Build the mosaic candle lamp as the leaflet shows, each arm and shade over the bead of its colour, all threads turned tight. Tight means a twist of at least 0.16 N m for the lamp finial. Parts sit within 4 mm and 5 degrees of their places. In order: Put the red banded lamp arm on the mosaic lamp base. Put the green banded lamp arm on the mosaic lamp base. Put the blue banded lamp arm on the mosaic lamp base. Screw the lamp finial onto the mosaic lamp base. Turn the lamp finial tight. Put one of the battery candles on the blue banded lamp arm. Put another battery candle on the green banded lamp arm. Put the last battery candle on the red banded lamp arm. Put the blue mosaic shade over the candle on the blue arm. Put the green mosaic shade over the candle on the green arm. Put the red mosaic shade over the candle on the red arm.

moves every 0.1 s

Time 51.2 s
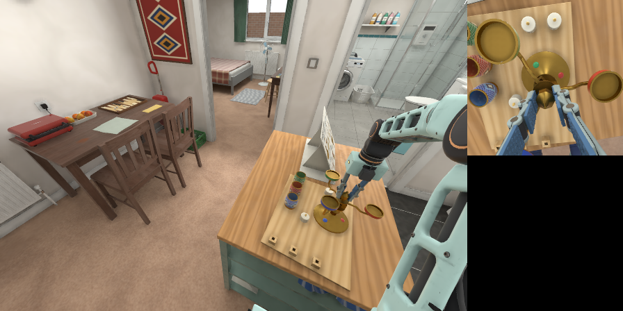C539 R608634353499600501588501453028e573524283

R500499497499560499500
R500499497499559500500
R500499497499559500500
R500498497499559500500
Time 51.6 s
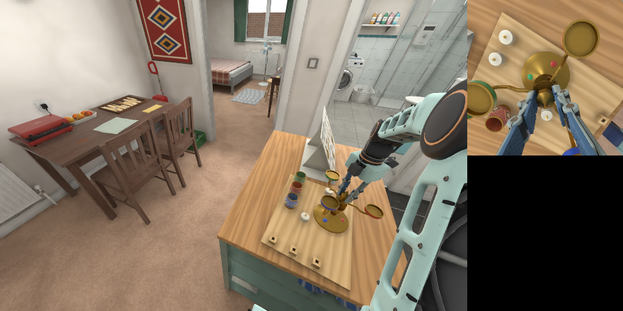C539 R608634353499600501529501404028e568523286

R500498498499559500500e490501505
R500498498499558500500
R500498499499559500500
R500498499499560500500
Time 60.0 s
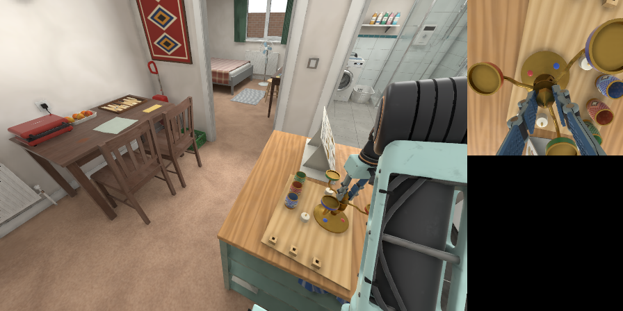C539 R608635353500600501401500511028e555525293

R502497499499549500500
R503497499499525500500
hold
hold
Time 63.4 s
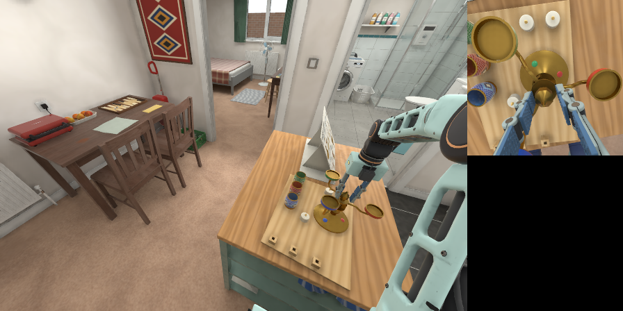C539 R608634353500600500596500474040e572524284

R500500500500442501500
R500500500500442501500
R500500500500442501500
R499501500500442501500
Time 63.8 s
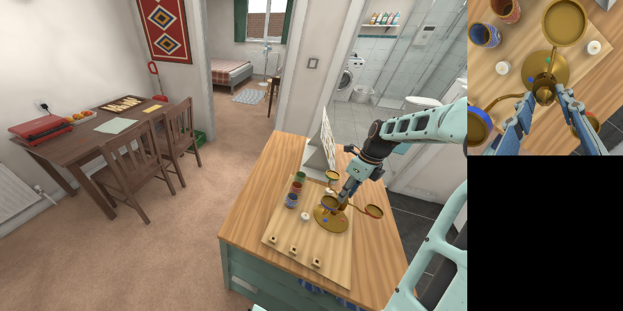C539 R608634353499600499588501548039e578525281

R500501500500442500500
R500500500500443500500
R499500500500442501500
R500500501500443501500
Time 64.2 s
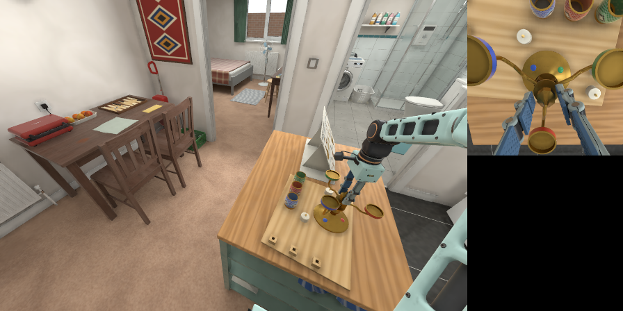C539 R608634353500600499518501598039e583526278

R500500500500443501500
R499500500500443501500
R500501500501443501500e517507491
R500501500501456500461
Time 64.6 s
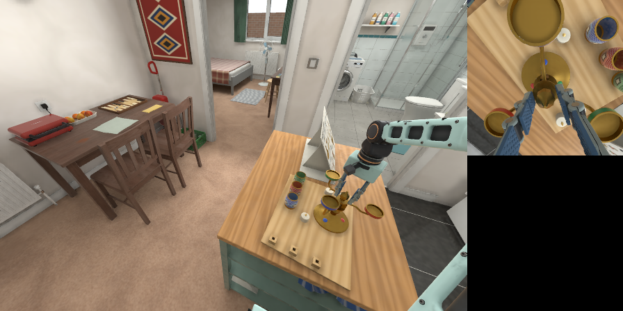C539 R608634353500600500436500576040e590528275

R500500500500479500500
hold
hold
hold
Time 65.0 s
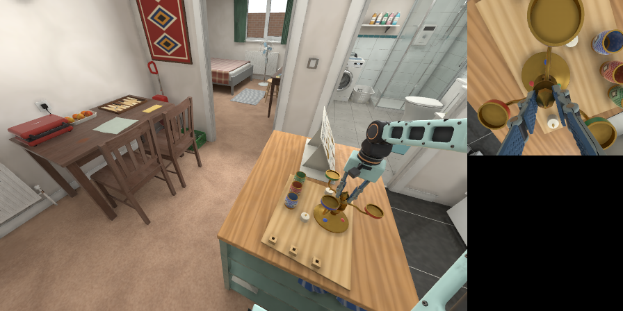C539 R608634353500600500422500563029e591529274

hold
R500500500500514500500
R500500500500537500500
R501500500500553499500
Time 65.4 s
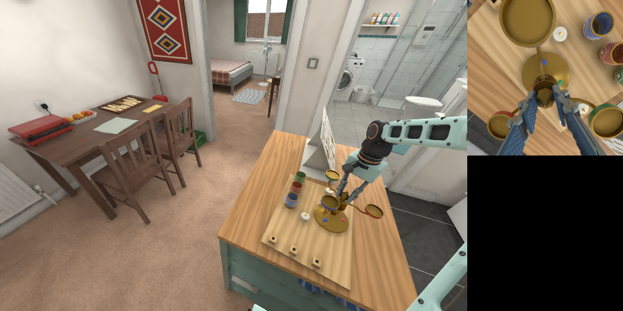C539 R608634353500600500451500587028e589528275

R501500499500557499500
R501500499500557499500
R501500499499558499500
R501500499499559499500
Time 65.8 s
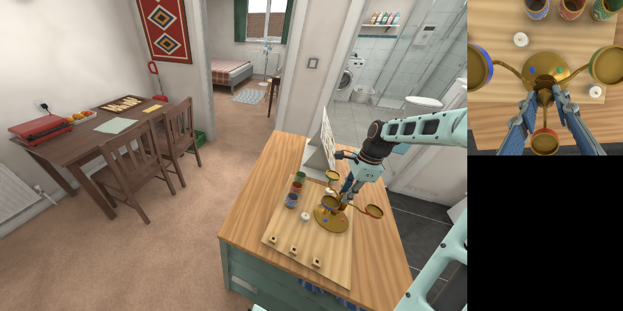C539 R608634353499600500524500597028e583526278

R501500498499558499500
R501500498499558499500
R501500498499559499500
R501500497498557499500
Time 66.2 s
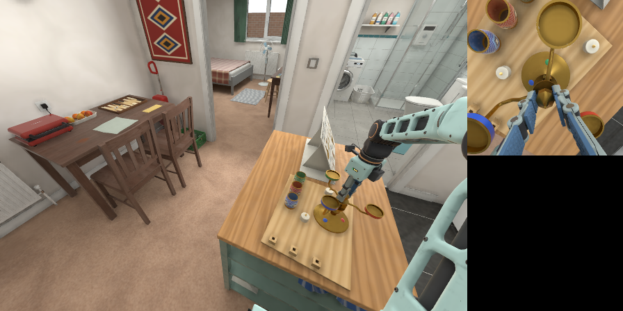C539 R608634353499600501591501542028e577524281

R501499497498557499500
R501499497499559499500
R501499497499557499500
R501499497499558499500
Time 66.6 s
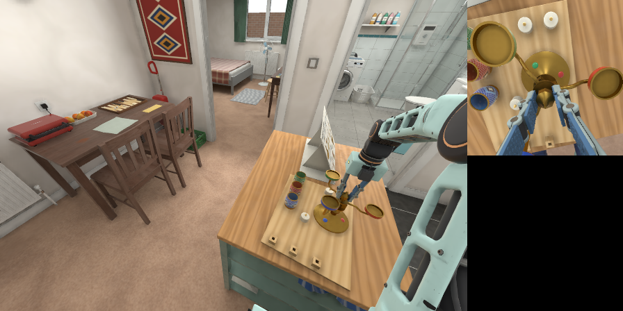C539 R608635353499600501585501448028e572524284

R500499497499558500500
R500499497499557500500
R500499498499557500500
R500499498499558500500e491500506
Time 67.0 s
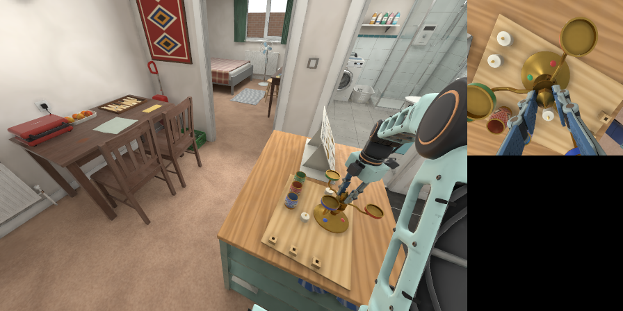C539 R608635353499600501525501403028e567524287

R500499498499557500500
R500499498499557500500
R500498499499558500500
R501498499499558500500
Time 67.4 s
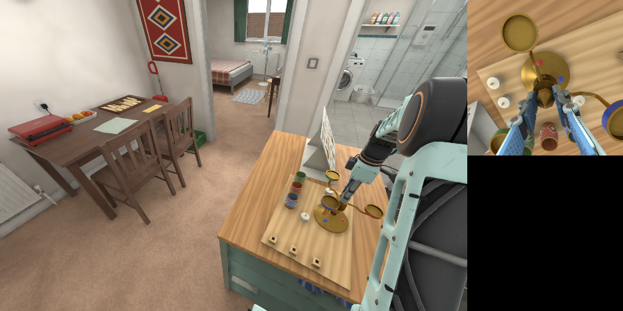C539 R608635353499600501433501426028e562524289

R501498499499557500500
R501498499499558500500
R501498499499558500500
R502498500499559500500
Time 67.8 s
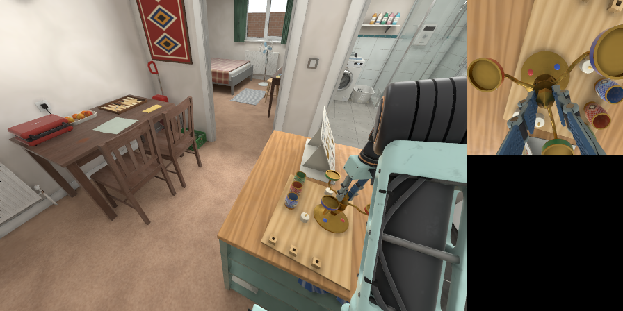C539 R608635353500600501400500504028e556525293

R502498500499558500500
R502498500499545500500
R503498500500521500500
R503498500500506499500
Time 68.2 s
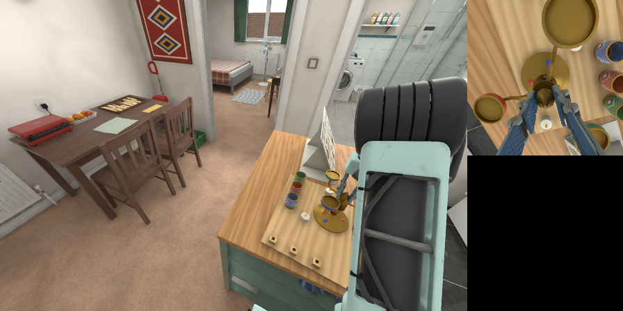C539 R608635353499600500414499551029e552527296

hold
R503498499500502499500
hold
R500500500500500500500
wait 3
R500500500500500500514
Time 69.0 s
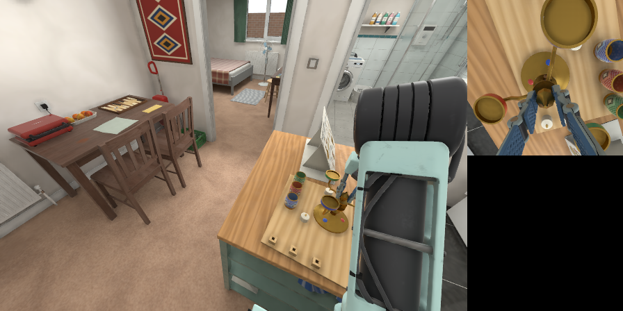C539 R608635353499600500415499552028e552527297

hold
hold
R500500500
hold
hold
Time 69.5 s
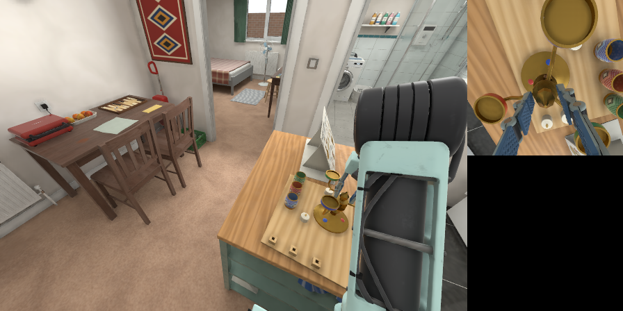C539 R608635353499600500415499552043e552527297

R501487499500501499508
R500472500500499500500
R489464502498490501500
R475469505495479502500
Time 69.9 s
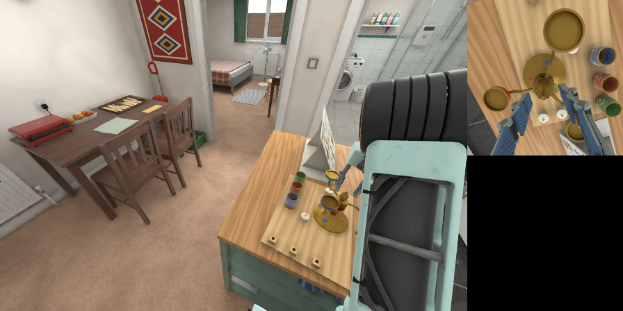C539 R604624353499600498410500543051e550524293

R460491509493468502500
R452516509491461502500
R451531509491459501500
R456535507492462500500
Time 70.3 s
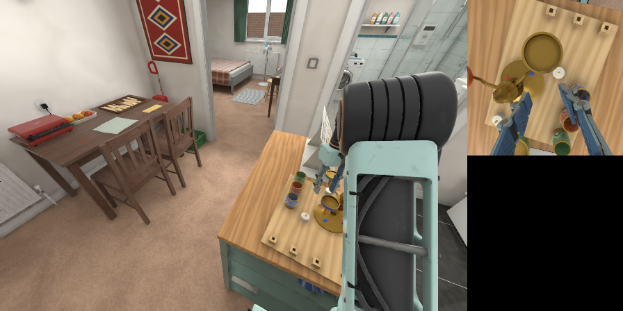C539 R585631357502599486401501487050e545526295

R464542502493468500500
R476547499495477499500
R489546496498487500500
R498540494499496500500
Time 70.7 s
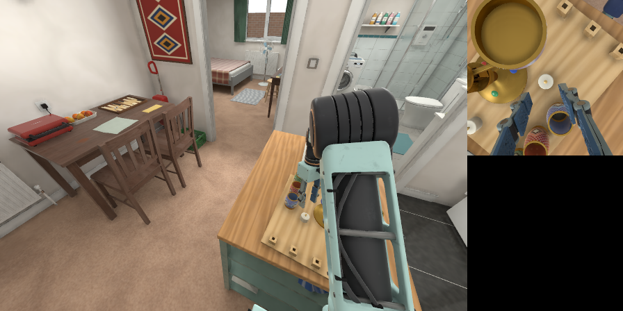C539 R576650356508598481409499459051e540532302

R501530494500499500500
R501520496
R501510497
hold
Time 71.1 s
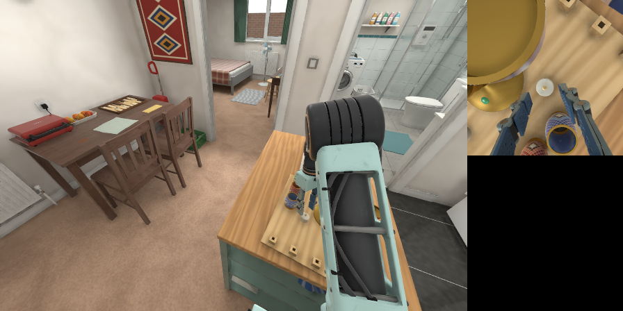C539 R576658355508598481409499458051e540535306

hold
hold
R502511497
R503521493
R502523493
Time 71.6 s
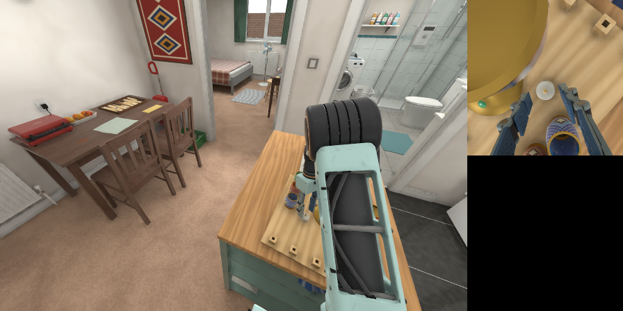C539 R577663353508598481409499458051e540537307

R501518496
R500511498
R500504499
hold
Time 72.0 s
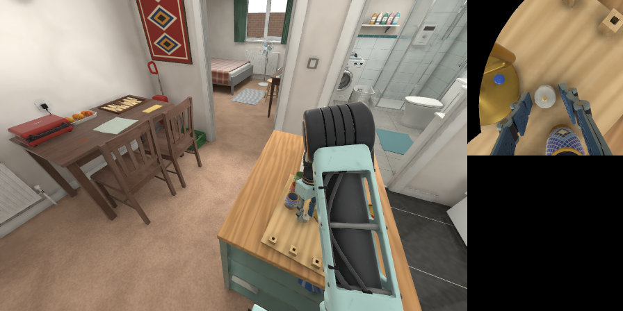C539 R577668352508598481409499458051e541539309

R500500500500500500460
R500500500500500500460
R500500500500500500460
R500500500500500500461
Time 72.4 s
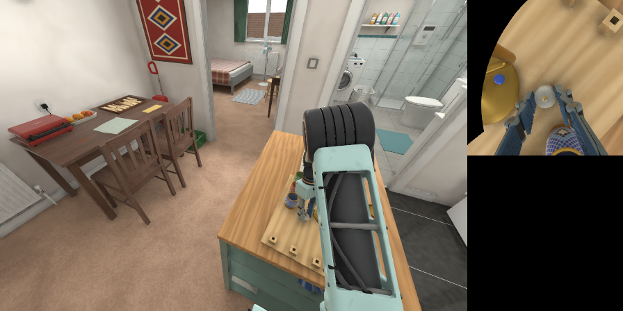C539 R577668352508598481409499458035e541539309

hold
hold
hold
hold
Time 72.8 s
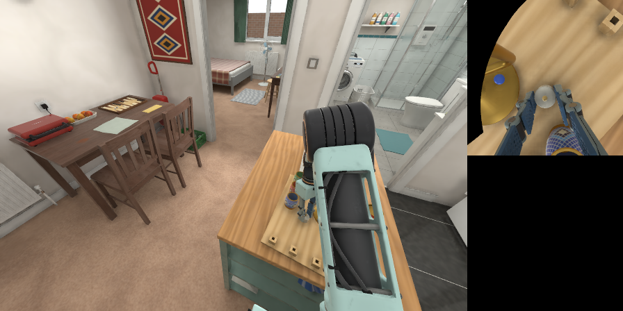C539 R577668352508598481409499458034e541539309

R499488503
R498474506
R496459508
R495450509
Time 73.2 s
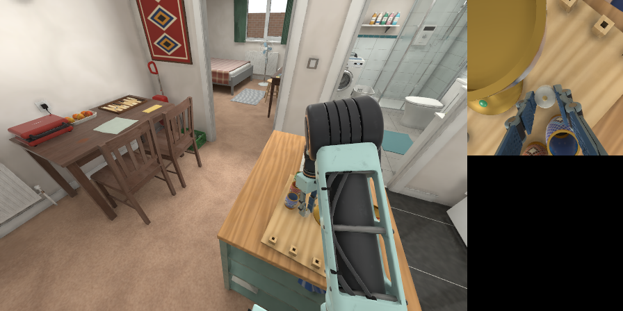C539 R576657354508598481409500458034e540535305

R495446510
R495444511
R497445508
R500445504500501500500
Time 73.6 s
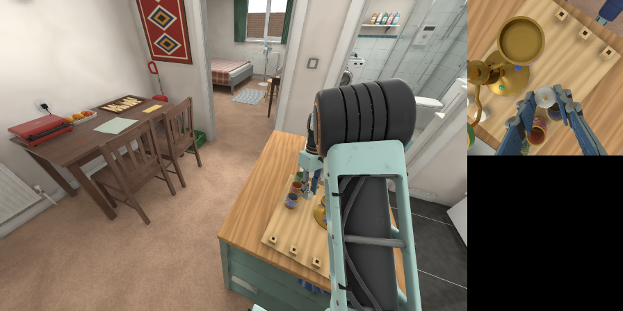C539 R574633358509598481409500458034e538527297

R505447493
R510450481500500499500
R516460469
R519471463500500499500
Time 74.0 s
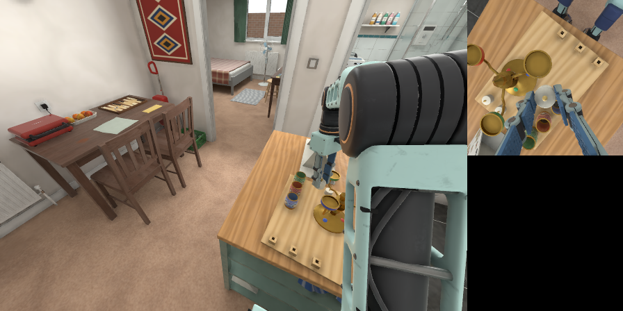C539 R578611351510598483409502458034e539518285

R518491466
R513511475
R508520487499500499500
R503518495
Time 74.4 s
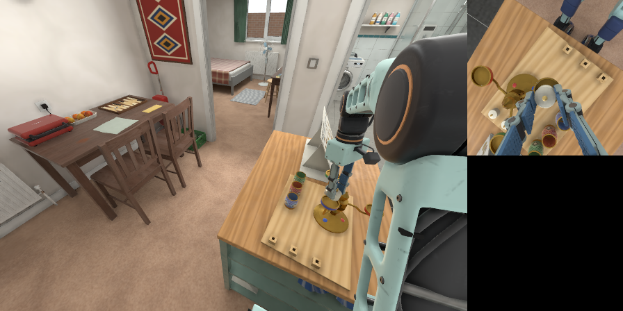C539 R584613340510598482409502459034e541514277

R500510499
R500504500
hold
R500500500
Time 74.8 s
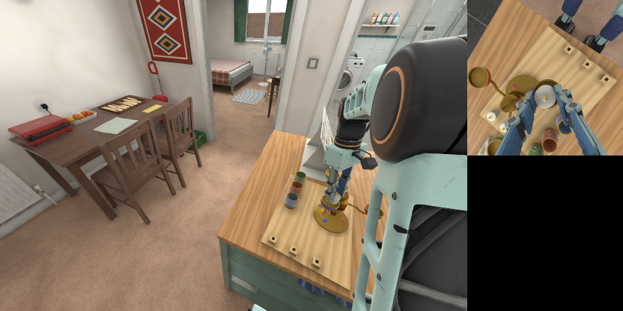C539 R585616340511598482409503459034e541514278

hold
hold
R500505500
R499510501
R499512501
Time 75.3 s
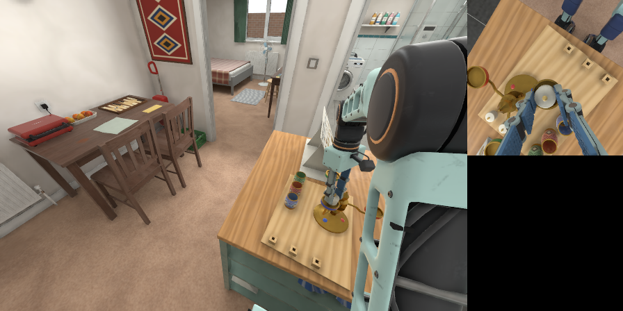C539 R584618340511598482409503459034e541515279

R500510500
R500505500
hold
hold
R500500500500500500518
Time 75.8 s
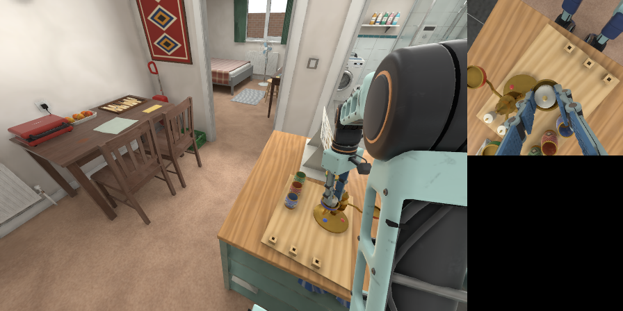C539 R584620340511598482409503459034e541515280

hold
hold
hold
hold
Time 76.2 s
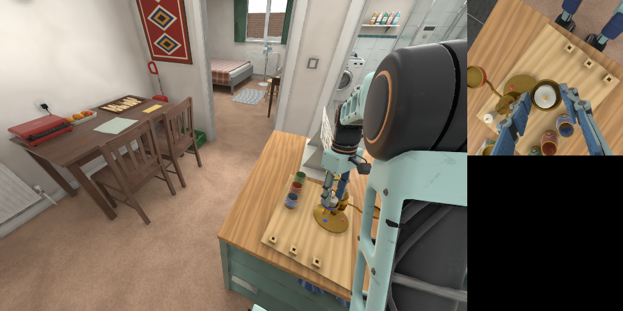C539 R584620340511598482409503459052e541515280

hold
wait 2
R501488501500500500497
R503474503501499501500
R510462509503495502500
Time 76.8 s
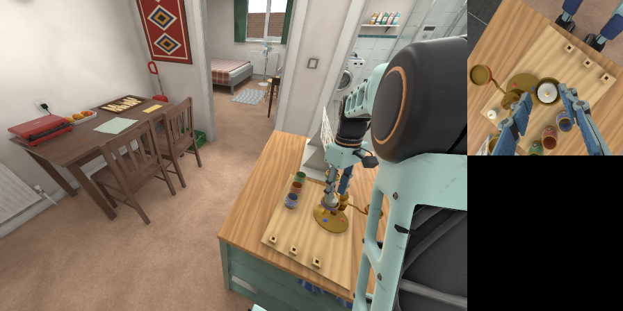C539 R585613341510598484410503457049e541514278

R520460516505491503500
R532474526507487505500
R540493533509483507500
R544510537510481508500
